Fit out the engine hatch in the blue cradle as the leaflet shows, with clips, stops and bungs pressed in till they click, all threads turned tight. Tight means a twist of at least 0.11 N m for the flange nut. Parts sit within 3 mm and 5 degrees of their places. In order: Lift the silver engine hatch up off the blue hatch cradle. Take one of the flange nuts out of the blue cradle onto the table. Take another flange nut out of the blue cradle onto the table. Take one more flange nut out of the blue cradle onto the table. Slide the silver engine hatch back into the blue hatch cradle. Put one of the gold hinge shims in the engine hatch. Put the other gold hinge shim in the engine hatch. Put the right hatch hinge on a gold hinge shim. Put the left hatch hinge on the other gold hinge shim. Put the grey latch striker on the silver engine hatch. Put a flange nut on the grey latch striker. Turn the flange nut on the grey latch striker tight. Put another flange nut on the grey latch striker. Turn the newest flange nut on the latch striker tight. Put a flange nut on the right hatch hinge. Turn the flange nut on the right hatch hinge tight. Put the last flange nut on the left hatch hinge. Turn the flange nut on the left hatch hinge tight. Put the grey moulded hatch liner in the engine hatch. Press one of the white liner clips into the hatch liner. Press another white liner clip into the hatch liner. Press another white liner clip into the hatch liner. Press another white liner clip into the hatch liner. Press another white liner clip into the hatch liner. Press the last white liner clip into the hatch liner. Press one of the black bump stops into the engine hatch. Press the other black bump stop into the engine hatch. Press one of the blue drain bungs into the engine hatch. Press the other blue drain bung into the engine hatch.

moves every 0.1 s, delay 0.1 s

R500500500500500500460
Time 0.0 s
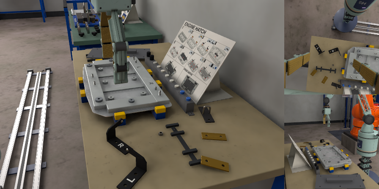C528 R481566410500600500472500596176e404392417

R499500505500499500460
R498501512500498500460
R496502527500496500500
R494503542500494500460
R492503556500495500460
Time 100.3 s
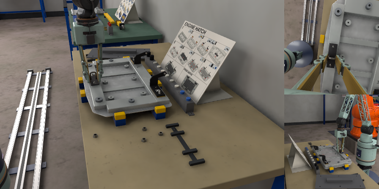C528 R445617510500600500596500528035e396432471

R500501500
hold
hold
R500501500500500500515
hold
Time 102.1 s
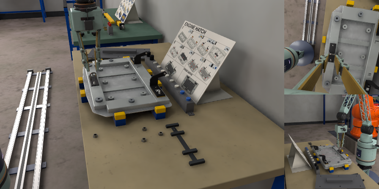C528 R445598508501600501595499531028e382424458

R506482463499483501500
R509497453499479501500
R509507448499476500500
R510515447499475500500
R509518448498475499500
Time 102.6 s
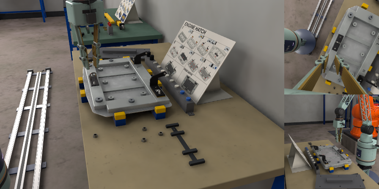C528 R448593489500600502581499558028e380421448

R509520448498475499500
R508521448497476499500
R509522448497476499500
R508523448497476499500
R508522448497475499500
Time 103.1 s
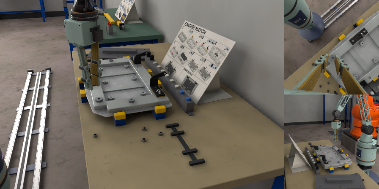C528 R453603463499600503549498587028e388423440

R508522448497476499500
R508523449497476499500
R508525451497478499500
R506527459497483499500
R505529467497489499500
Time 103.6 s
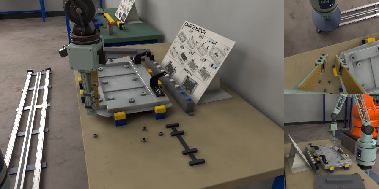C528 R458616435499600503505497600028e405428428

R503526480497494499500
R501519490
R500509498
R500503499
hold
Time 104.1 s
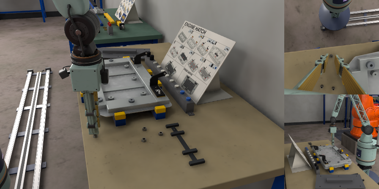C528 R459626428500600501498499600028e413433426

hold
hold
R500501500500496500500
R500502500500491500500
R500503500500483500500
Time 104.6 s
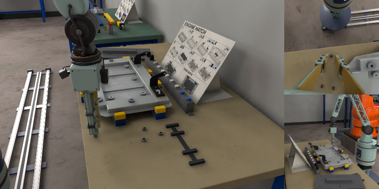C528 R459626428500600501496499600028e413433426

R500502500500476500500
R500502500500470500500
R500502500500467500500
R500503500500465500500
R500503500500465500500
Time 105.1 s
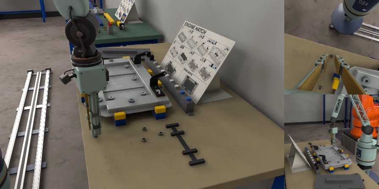C528 R459627428500600501453499588028e415433426

R500503500500466499500
R500503500500466499500
R500502500500466500500
R500502500500466500500
R500502500500468500500
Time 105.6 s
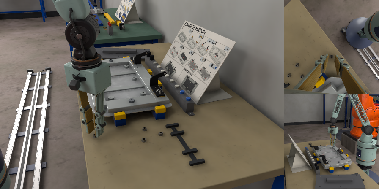C528 R459629428500600500408500538028e416434426

R500503500500472500500
R500503500499479500500
R500503500500485500500
R500505500500492500500
R500508500
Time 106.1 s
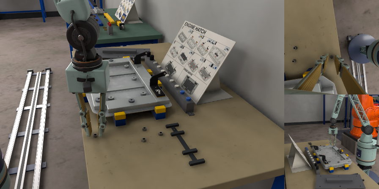C528 R459630428500600500400500498028e418435426

hold
R500502500500501499472
hold
R500500500500500500500
hold
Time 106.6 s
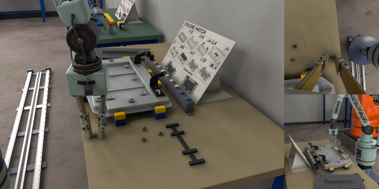C528 R459632428500600500400500498024e420436426

hold
hold
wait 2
R500492500
R500484501500499500500
R498472507500494500500
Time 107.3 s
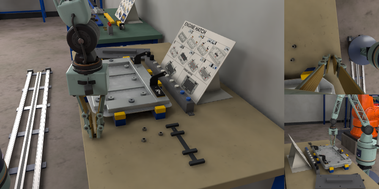C528 R459631428500600500400500498012e419436426

R498467516500487500500
R495465530500476501500
R494470543500466501500
R492477555500459501500
R490482561501455501500
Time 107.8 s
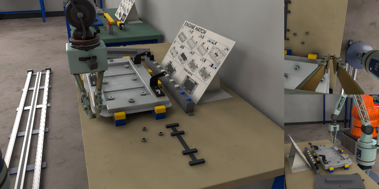C528 R457614442501600498409500460012e398426436

R490488565502454502500
R489491565503454502500
R490492566504454502500
R489492565504454502500
R490493564504455502500
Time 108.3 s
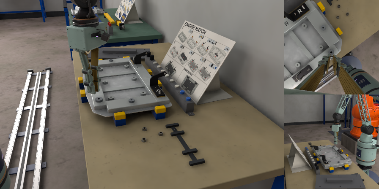C528 R452608471501600497459497409012e392425448

R490496561503458502500
R491504552503467502500
R493512540503477502500
R496516524503488502500
R498514511503495501500
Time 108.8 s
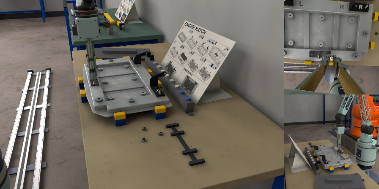C528 R447608499501600497523497403012e391428462

R500509503
hold
hold
hold
R499502500
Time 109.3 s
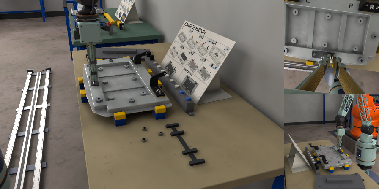C528 R447612502500600500527500404012e394429464

R499504500
R500505500
R500505500
R500504500
R500504500
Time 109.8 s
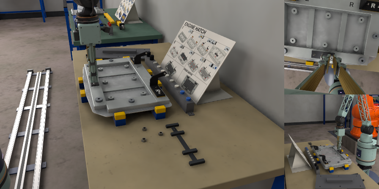C528 R447614502500600500527500404012e395430465

R500503500
R500503500500502500500
R500502500500514500500
R500502500500528500500
R500502500500535500500
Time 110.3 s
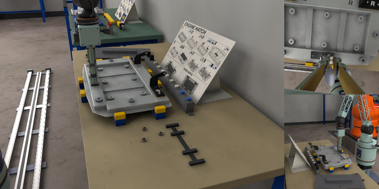C528 R447615502500600500514500401012e396430466

R500502501500536500500
R500502501500536500500
R500502501500536500500
R500502501501536500500
R500502501500536500500
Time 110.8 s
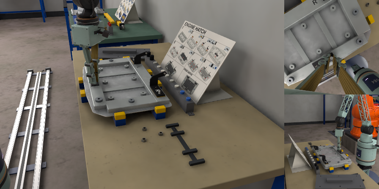C528 R447615502500600500457500410012e396431466

R500502501500537500500
R500502501500537500500
R500502501501536500500
R500502501501534500500
R500502501500522500500
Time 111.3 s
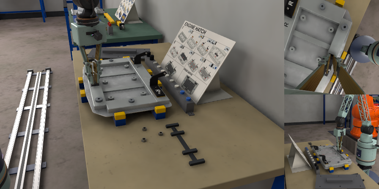C528 R447615502500600500411500454012e396431466

hold
hold
hold
R500502501501500500510
hold
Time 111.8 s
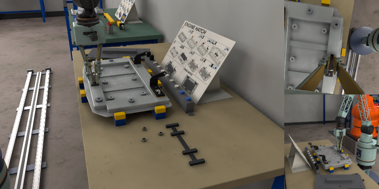C528 R447615502500600500404500472012e396431466

hold
hold
R499502500
hold
R499500503
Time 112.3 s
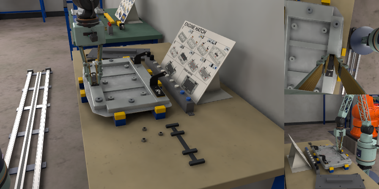C528 R447616502500600500404500472022e396431466

R498501509
R497502510
R496501505
R499500493
R504500479
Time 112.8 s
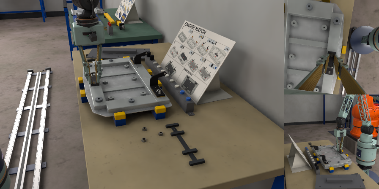C528 R445616505500600500404500472022e396431468

R508500476
R509500487
R504500505
R497501521
R493500524499500500500
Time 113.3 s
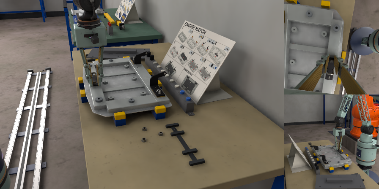C528 R448616500500600501404500472022e397431466

R492500514
R495500495
R501500479
R507500476
R509499486
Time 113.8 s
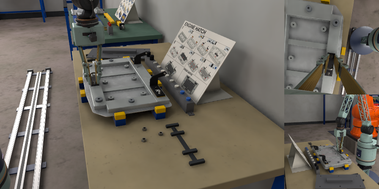C528 R446616502500600500404500472023e396431466

R505500504
R498500522
R492500524
R491500514
R495500495
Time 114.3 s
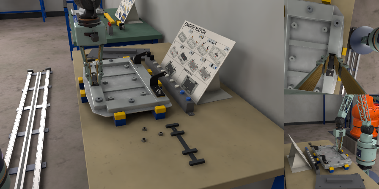C528 R447616504500600500404500472022e396431467

R502500479
R508500476
R509500487
R505500505
R498500521
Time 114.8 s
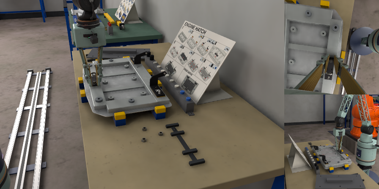C528 R448616498500600501404500472022e397431464

R493500524
R492500514
R495500496
R502500478
R507500476
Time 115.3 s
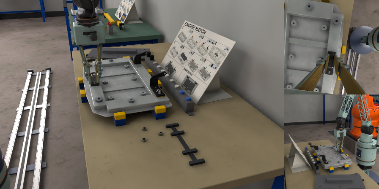C528 R445616504500600499404500472022e396431468

R508500487
R505500506
R499500521
R493500523
R491500513
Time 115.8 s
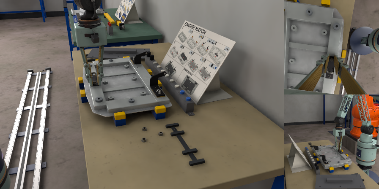C528 R447616503499600500404499472023e397431467

R495500496
R502500479
R508500476
R509500486
R505500505
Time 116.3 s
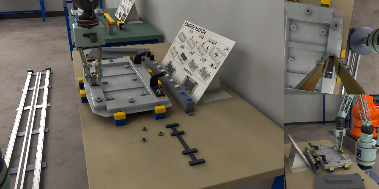C528 R448616498500600501404500472022e397431464

R498501521
R492500524
R492500514
R495500496
R502500478
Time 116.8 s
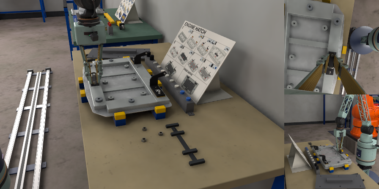C528 R446616505499600499404499472022e396432468

R507500476
R509500486
R505500505
R498500521
R492500524
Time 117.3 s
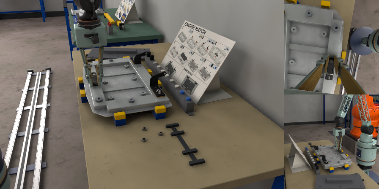C528 R448616500499600500404499472022e397431466

R491502514
R495502495
R502500478
R508499476
R509500487
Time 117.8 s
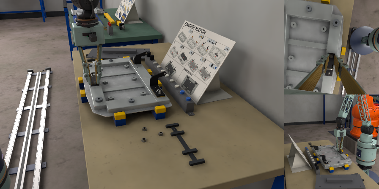C528 R446616502500600500404500472022e396431466

R505500505
R498501521
R492501524
R491502514
R495502495
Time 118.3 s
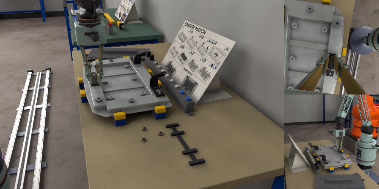C528 R447616504499600499404499472022e397431468

R502500478
R508500477
R508500486
R505500505
R498500521
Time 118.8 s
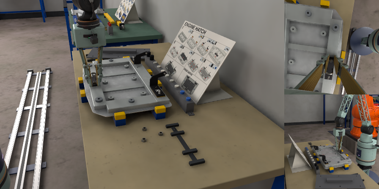C528 R448616498500600501404500472022e397431464

R494500523
R495500511
R499500498
R501500491
R502500491
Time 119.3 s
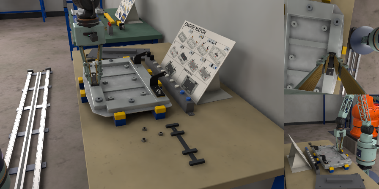C528 R446617504500600499404500472022e396431468

R501500495
hold
hold
R499500507
R497499512
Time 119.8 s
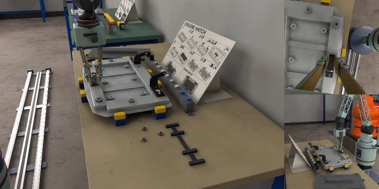C528 R447616502500600500404500472022e397431466

R495499510
R495500501
R501500486
R506500476
R509501480
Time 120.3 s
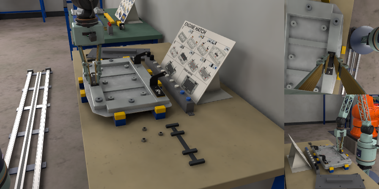C528 R446616502500600500404500472022e396431465

R508501495
R502501514
R495501525
R492501521
R492501505
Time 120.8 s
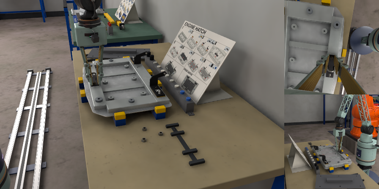C528 R447616503499600500404499472022e397431467

R498501486
R505500475
R509501480
R508501495
R502500514
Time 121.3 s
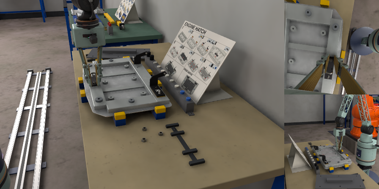C528 R448616498500600501404500472022e397431464

R495500524
R491501521
R492501506
R498501486
R505500475
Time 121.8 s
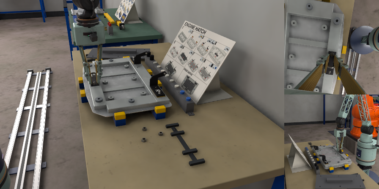C528 R445616504500600499404500472022e396431467

R509501480
R508501496
R502500514
R495500524
R494501519
